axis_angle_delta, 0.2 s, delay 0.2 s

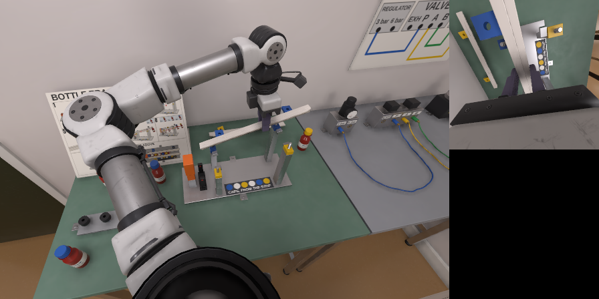R 664 -225 228, -1 -12 -99, -100 2 0, 24. Base. Camera 246 -17 626, 64 -14 -75, -21 -98 0

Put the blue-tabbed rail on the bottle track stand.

position: 0.1 1.5 -1.0; rotation: 0.65 -0.76 0.06 0.1; gripper: 0.1
base: 0.0 0.0 0.0
